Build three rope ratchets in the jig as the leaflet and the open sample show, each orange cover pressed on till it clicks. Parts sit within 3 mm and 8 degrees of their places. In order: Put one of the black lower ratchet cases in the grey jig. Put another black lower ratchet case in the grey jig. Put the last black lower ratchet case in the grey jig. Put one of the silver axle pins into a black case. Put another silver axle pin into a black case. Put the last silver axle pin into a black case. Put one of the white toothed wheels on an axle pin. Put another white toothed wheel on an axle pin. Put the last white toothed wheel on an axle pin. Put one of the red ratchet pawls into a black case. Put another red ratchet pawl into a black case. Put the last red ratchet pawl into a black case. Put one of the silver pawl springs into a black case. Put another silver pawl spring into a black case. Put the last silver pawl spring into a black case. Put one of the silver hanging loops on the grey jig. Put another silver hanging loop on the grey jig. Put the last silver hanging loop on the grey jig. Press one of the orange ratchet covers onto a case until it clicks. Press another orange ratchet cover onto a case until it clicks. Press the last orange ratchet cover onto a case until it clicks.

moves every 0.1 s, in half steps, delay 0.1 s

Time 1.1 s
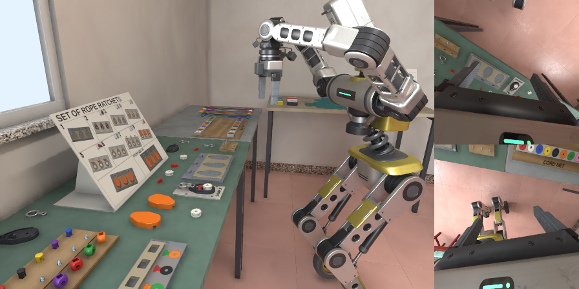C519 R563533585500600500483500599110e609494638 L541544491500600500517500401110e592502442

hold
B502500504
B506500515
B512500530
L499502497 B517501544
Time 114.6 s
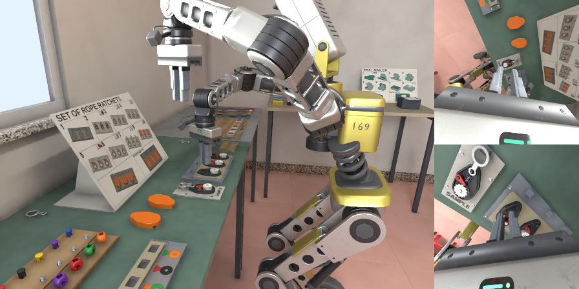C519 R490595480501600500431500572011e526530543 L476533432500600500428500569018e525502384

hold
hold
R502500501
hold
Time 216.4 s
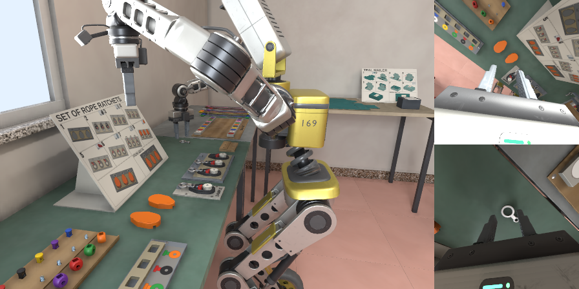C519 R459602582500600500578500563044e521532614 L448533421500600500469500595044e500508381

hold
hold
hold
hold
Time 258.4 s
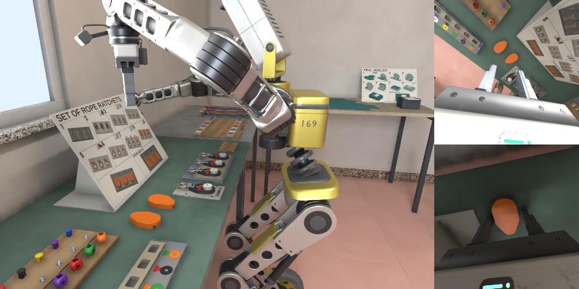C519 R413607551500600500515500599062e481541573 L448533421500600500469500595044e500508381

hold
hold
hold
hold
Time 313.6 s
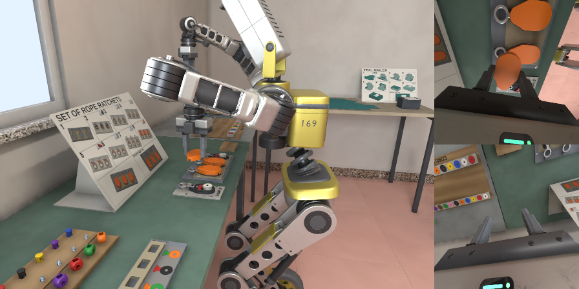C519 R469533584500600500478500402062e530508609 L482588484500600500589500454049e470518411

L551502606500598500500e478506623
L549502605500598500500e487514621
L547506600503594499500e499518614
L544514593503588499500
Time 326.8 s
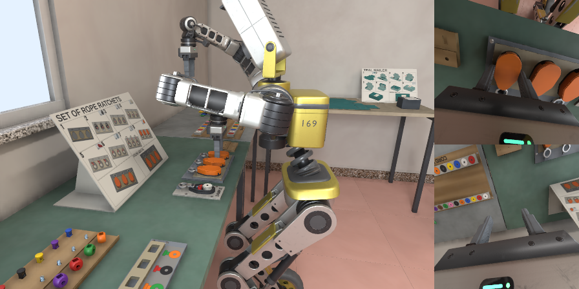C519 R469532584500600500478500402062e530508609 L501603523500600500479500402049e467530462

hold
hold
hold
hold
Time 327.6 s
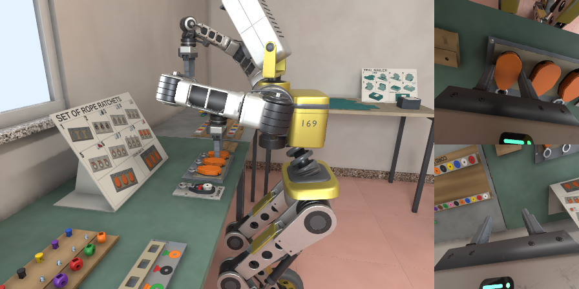C519 R469532584500600500478500402062e530508609 L501603523500600500479500402049e467530462

hold
hold
hold
L500504500500500500513
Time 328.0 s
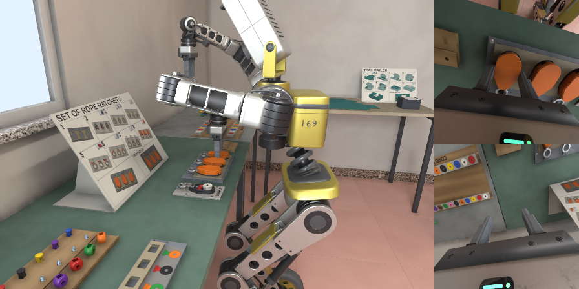C519 R469532584500600500478500402062e530508609 L501603523500600500479500402049e467530462

hold
hold
hold
hold
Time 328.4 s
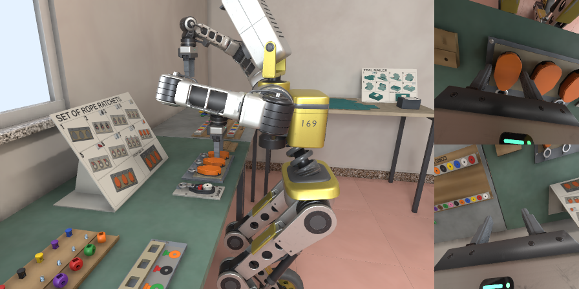C519 R469533584500600500478500402062e530508609 L501603523500600500479500402062e467530462

L500490500
L500476500
L500458500
L500444500
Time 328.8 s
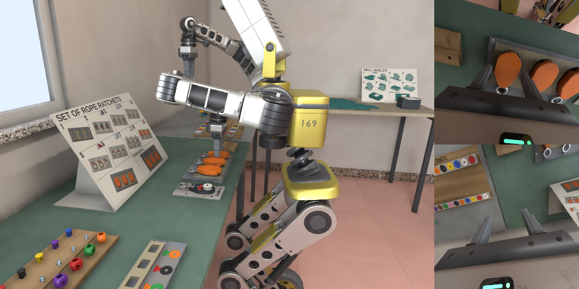C519 R469532584500600500478500402062e530508609 L501600523500600500479500402062e467529462

L500424500
L500404500
L500396500
L500402500
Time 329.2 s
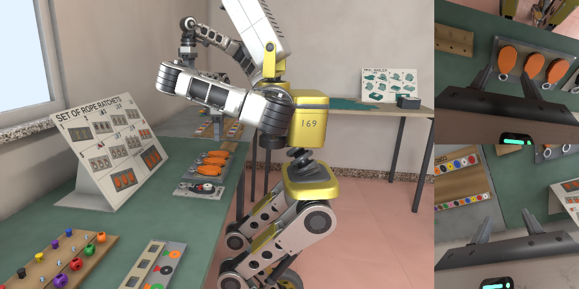C519 R469533584500600500478500402062e530508609 L501582523500600501479501402062e468522460

L500426500
L500452500
L500478500
L500492500
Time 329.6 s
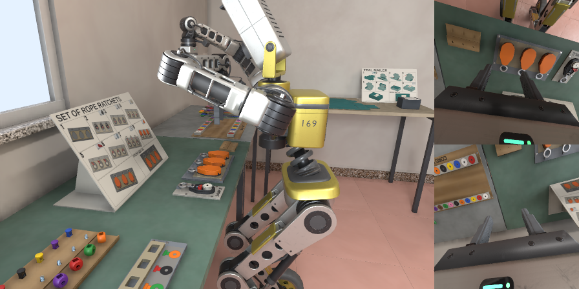C519 R469533584500600500478500402062e530508609 L501568523500600500479500402062e470515458

hold
hold
hold
hold
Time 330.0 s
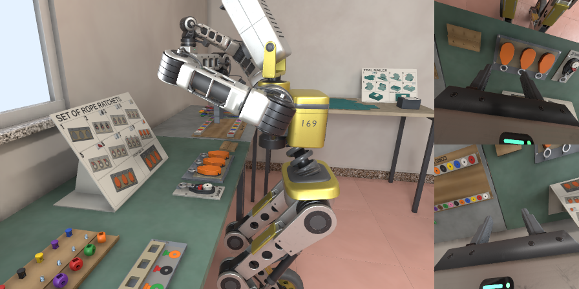C519 R469533584500600500478500402062e530508609 L501568523500600500479500402062e470515458

hold
hold
hold
hold
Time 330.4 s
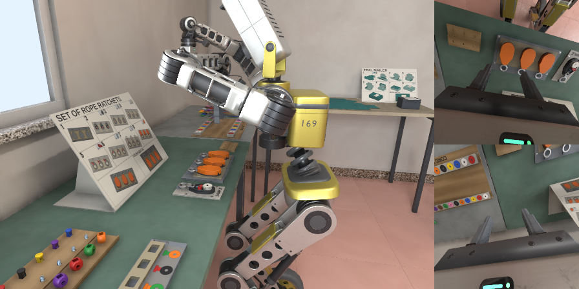C519 R469533584500600500478500402062e530508609 L501568523500600500479500402062e470515458

hold
hold
hold
hold
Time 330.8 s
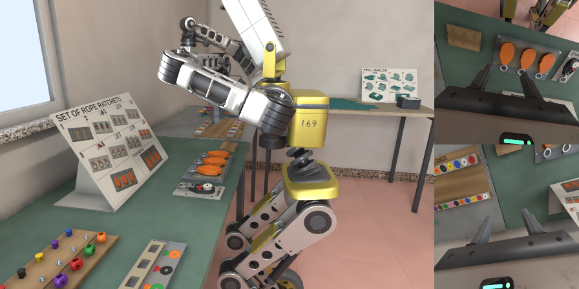C519 R469533584500600500478500402062e530508609 L501568523500600500479500402062e470515458

hold
hold
hold
hold
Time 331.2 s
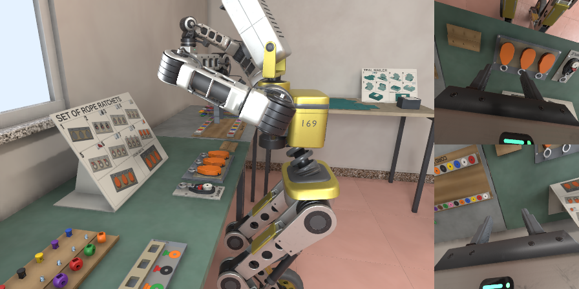C519 R469533584500600500478500402062e530508609 L501568523500600500479500402062e470515458

hold
hold
hold
hold
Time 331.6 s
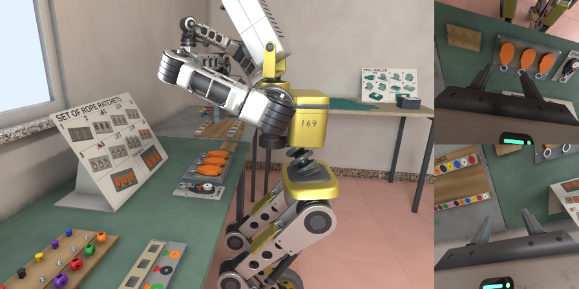C519 R469533584500600500478500402062e530508609 L501568523500600500479500402062e470515458

hold
hold
hold
hold
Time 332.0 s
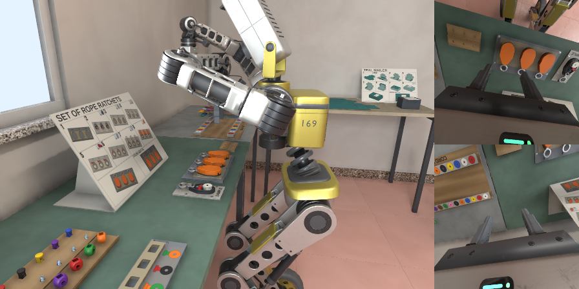C519 R469533584500600500478500402062e530508609 L501568523500600500479500402062e470515458

hold
hold
hold
hold
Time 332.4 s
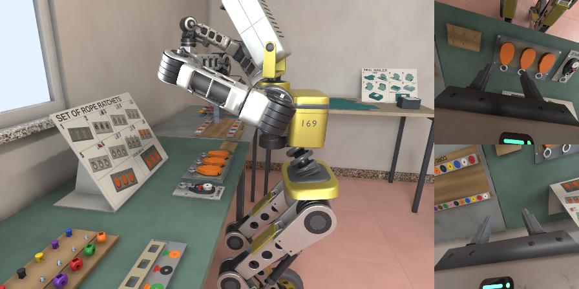C519 R469533584500600500478500402062e530508609 L501568523500600500479500402062e470515458

hold
hold
hold
hold
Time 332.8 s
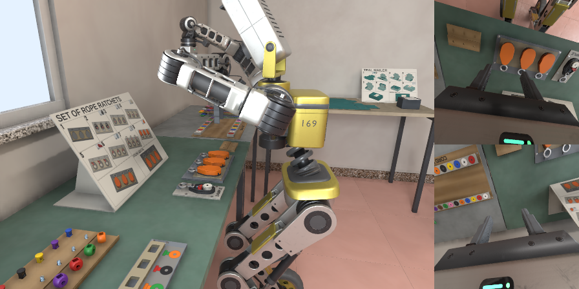C519 R469533584500600500478500402062e530508609 L501568523500600500479500402062e470515458

hold
hold
hold
hold
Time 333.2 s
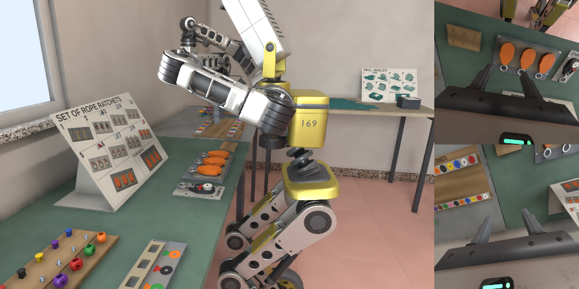C519 R469533584500600500478500402062e530508609 L501568523500600500479500402062e470515458

hold
hold
hold
hold
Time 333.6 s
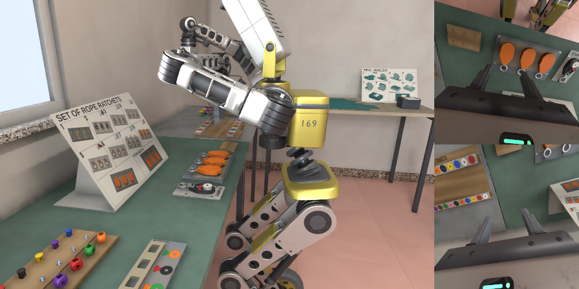C519 R469533584500600500478500402062e530508609 L501568523500600500479500402062e470515458

hold
hold
hold
hold
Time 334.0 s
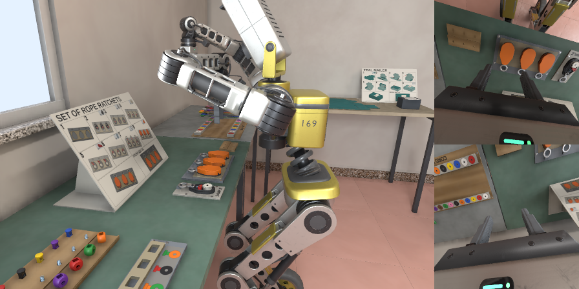C519 R469533584500600500478500402062e530508609 L501568523500600500479500402062e470515458

hold
hold
hold
hold
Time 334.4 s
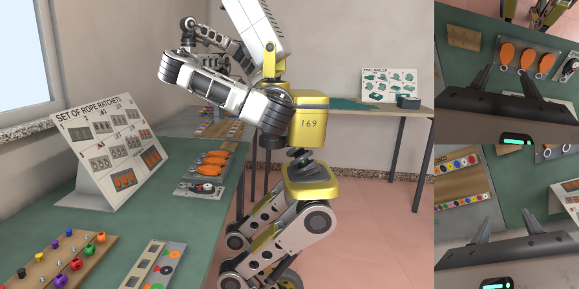C519 R469533584500600500478500402062e530508609 L501568523500600500479500402062e470515458

hold
hold
hold
hold
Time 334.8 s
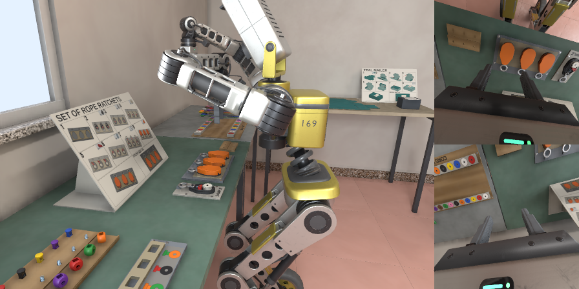C519 R469533584500600500478500402062e530508609 L501568523500600500479500402062e470515458

hold
hold
hold
hold
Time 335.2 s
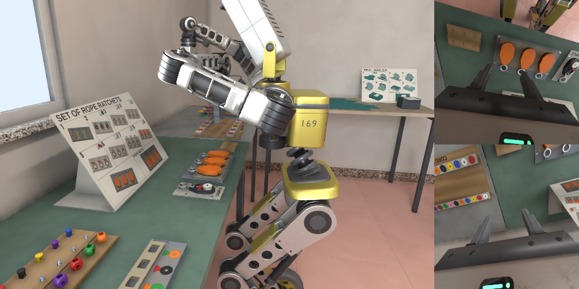C519 R469533584500600500478500402062e530508609 L501568523500600500479500402062e470515458

hold
hold
hold
hold
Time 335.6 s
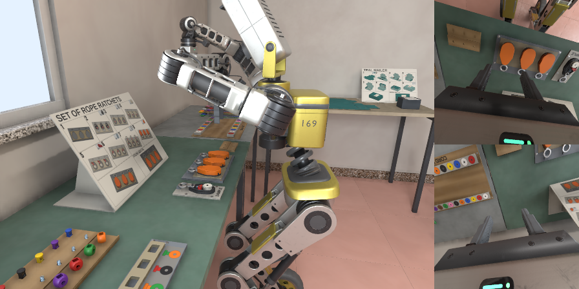C519 R469533584500600500478500402062e530508609 L501568523500600500479500402062e470515458

hold
hold
hold
hold
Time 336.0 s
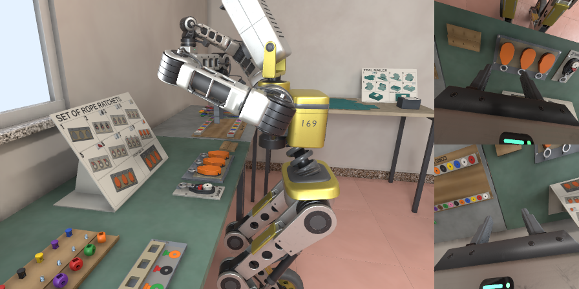C519 R469533584500600500478500402062e530508609 L501568523500600500479500402062e470515458

hold
hold
hold
hold
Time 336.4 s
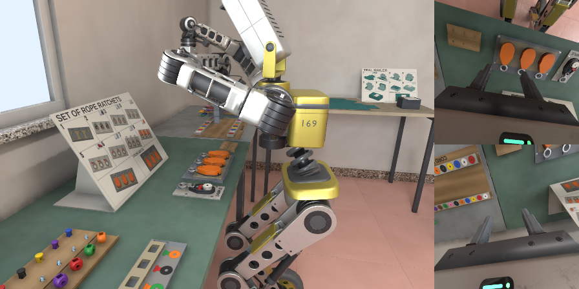C519 R469533584500600500478500402062e530508609 L501568523500600500479500402062e470515458

hold
hold
hold
hold
